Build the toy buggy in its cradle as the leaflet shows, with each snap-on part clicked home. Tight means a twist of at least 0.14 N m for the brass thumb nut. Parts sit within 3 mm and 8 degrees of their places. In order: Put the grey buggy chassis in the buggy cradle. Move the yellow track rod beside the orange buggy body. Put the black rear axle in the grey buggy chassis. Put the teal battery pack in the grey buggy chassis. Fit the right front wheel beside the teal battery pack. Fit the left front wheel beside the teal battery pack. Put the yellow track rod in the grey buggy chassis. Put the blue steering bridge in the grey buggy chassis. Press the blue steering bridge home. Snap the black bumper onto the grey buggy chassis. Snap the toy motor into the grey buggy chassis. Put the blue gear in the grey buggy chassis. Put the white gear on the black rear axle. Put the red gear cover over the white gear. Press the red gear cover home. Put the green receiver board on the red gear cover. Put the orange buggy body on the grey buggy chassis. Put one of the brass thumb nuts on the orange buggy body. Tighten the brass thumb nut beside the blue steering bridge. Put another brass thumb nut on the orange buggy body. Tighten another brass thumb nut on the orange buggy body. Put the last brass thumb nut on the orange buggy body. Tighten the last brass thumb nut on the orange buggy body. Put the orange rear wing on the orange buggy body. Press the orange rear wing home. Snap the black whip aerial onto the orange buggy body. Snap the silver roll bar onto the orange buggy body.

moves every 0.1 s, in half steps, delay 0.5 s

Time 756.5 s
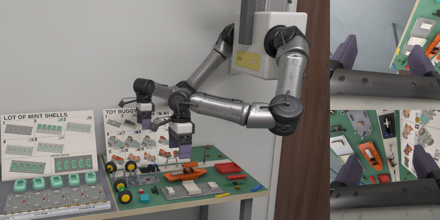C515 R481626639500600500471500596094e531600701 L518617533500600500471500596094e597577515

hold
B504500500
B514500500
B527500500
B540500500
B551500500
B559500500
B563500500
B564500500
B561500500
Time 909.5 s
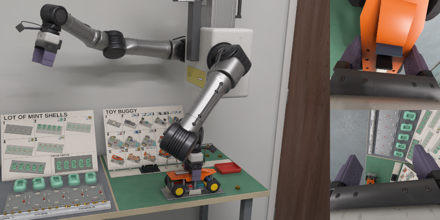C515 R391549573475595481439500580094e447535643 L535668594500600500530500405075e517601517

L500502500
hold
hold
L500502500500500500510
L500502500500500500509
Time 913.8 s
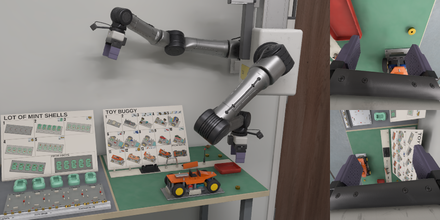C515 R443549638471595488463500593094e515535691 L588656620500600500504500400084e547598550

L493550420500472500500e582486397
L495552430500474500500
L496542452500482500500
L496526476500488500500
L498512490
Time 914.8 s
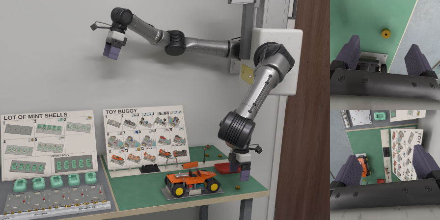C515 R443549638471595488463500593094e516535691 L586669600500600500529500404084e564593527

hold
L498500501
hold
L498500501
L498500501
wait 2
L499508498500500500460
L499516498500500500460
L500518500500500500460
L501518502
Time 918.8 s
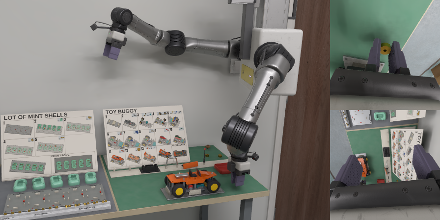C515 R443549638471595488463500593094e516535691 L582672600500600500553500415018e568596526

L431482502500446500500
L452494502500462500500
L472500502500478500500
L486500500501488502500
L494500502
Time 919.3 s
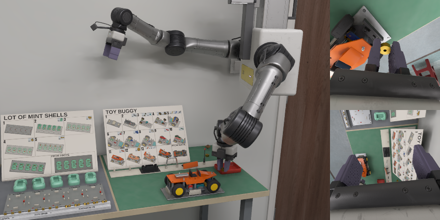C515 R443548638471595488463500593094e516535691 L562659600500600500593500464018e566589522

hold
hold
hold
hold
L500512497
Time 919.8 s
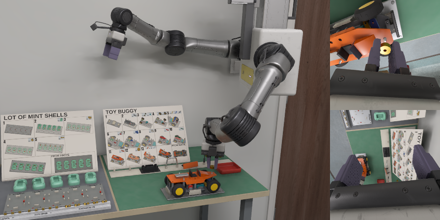C515 R443549638471595488463500593094e516535691 L557659601500600500598500478018e566589523

L500522497
L502520499
L500514500
L498510501
L498510501
hold
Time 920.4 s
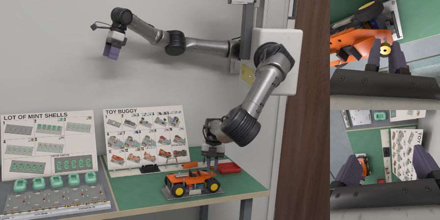C515 R443549638471595488463500593094e516535691 L557661600500600500598500478018e566590523

L500502500
hold
hold
L500502500500544500500
L500502500500588500500
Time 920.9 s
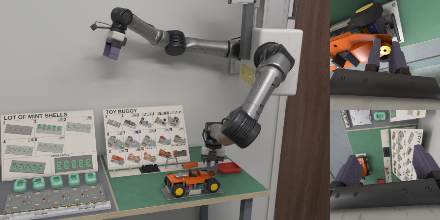C515 R443549638471595488463500593094e516535691 L557664601500600500598500478018e566591524

L500502500500606500500e459470511
L500502500500608500500
L500502500500608500500
L500502500500608500500
L500502500500608500500
L502502499500608500500
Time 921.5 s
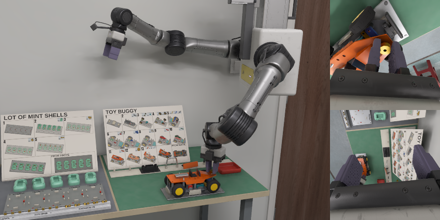C515 R443549638471595488463500593094e516535691 L557664601500600500575500434018e561587525

L502502499500608500500e470476516
L502502499500608500500e484488509
L500502500500608500500e500502500
L500502500500606500500e495498503
L500502500500600500500
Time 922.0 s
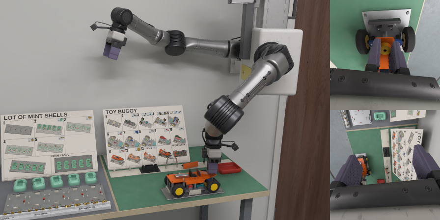C515 R443549638471595488463500593094e516535691 L557664601500600500486500401018e551579529

L500502500500588500500
L500502500500560500500
L500502500500532500500
hold
L500502500500504500500
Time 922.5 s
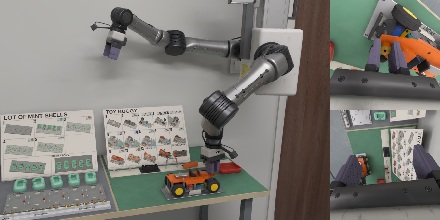C515 R443549638471595488463500593094e516535691 L557664601500600500411500455018e547576531

hold
hold
L500502500502498499510
L500502500500498500508
hold
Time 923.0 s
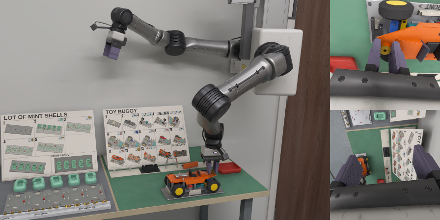C515 R443549638471595488463500593094e516535691 L557664601500600500401500484018e543573534

hold
hold
hold
L500500500500492500500
L500500500500454500500
L500498500500412500500
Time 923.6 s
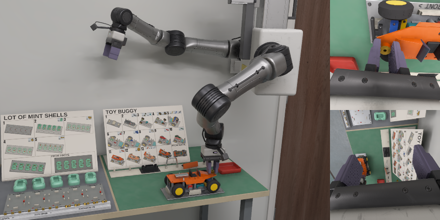C515 R443549638471595488463500593094e516535691 L557664601500600500401500485021e543573534

L502498499500390500500
L502500499500386500500
L500502500500386500500
L500500500500386500500
L500500500500386500500
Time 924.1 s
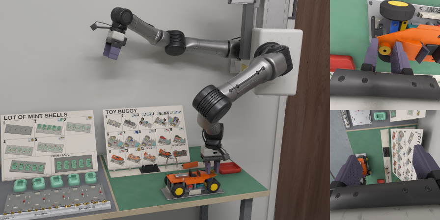C515 R443548638471595488463500593094e516535691 L557664601500600500407500463026e547576531

L500500500498386501500
L500500500498386501500
L500500500501386502500
L500502500501386502500
L500502500500386500500
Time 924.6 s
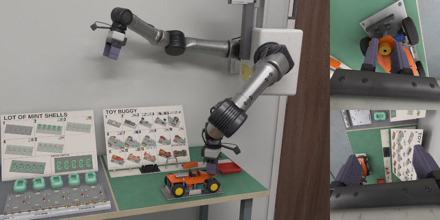C515 R443549638471595488463500593094e516535691 L557664600501600500497500400026e559586525

L500500500500386500500
L500500500500386500500
L500500500500386500500e531524503
L500500500499386498500
L500500500499386498500
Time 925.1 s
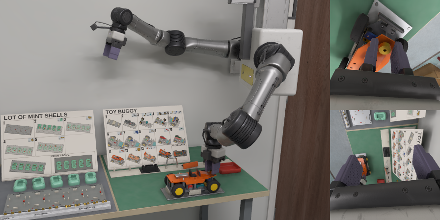C515 R443549638471595488463500593094e516535691 L557664600500600500585500448026e570594523

L501500502500388500500
L501500502498388501500
L500500500498386501500
L500502500500386500500e537526511
L500502500500386500500
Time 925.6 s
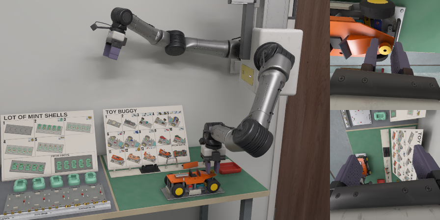C515 R443548638471595488463500593094e516535691 L557664600501600500592499538026e580601524

L498500501500386500500
L500500500500386500500
L500500500498386501500
L500500500498386501500e544530525
L501500502500386500500
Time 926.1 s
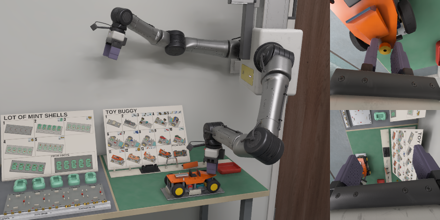C515 R443549638471595488463500593094e516535691 L557664600501600500503500600026e590608526

L500500500500388500500
L500500500500394500500
L500500500498408501500e544526535
L500500500498436501500
L500500500500466500500
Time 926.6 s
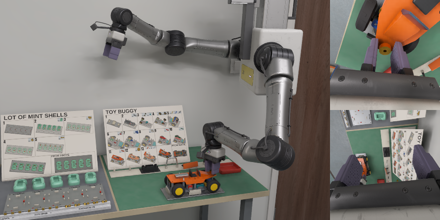C515 R443549638471595488463500593094e516535691 L557664601500600500420500561026e602616533

L500500500500486500500
hold
L500500500
hold
hold
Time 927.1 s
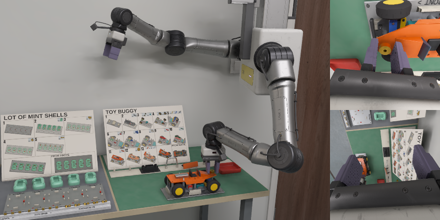C515 R443549638471595488463500593094e516535691 L557664600500600500401500486026e612623541

L500500500500500500483
hold
hold
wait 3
L500500500500526500500
L500500500500572500500
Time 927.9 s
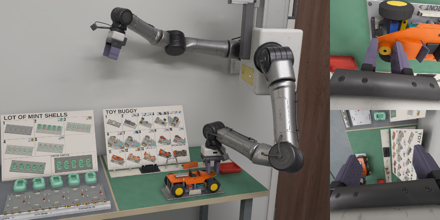C515 R443549638471595488463500593094e516535691 L557664600500600500402500483022e613623541

L500500500500606500500e444466454
L500500500500618500500
L499500498500618500500
L500500500500618500500
L500500500500618500500
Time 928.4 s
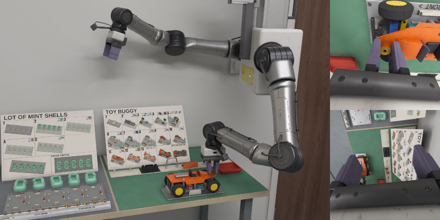C515 R443549638471595488463500593094e516535691 L557664601500600500400500506018e610621538

L500500500500618500500e448466475
L500500500500618500500
L500500500502618499500
L500500500502616499500
L500500500500618500500
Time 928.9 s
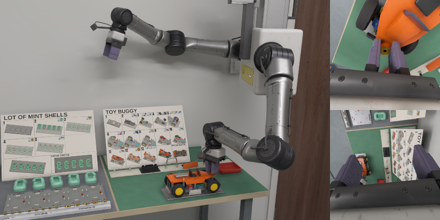C515 R443549638471595488463500593094e516535691 L557664601500600500449500586018e595612529

L500500500500618500500
L500500500500618500500e457468494
L500502500500618500500
L500502500500618500500
L500502500500618500500
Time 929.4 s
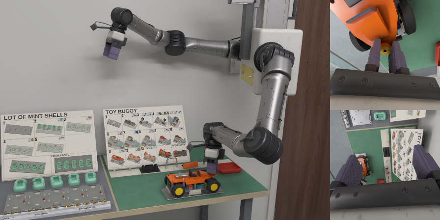C515 R443549638471595488463500593094e516535691 L557664600500600500552500585018e583604525

L500502500502616499500
L498502501502618499500
L498502501500618500500
L498502501500618500500e456470506
L498502501500618500500
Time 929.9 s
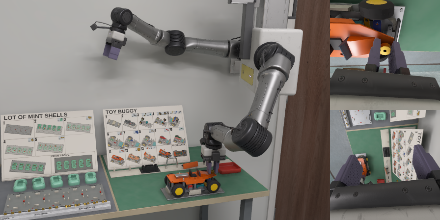C515 R443549638471595488463500593094e516535691 L557664600500600500598500483018e573596523

L498502501500618500500
L498502501500618500500
L498502501500618500500
L498502501500618500500
L498502501500614500500
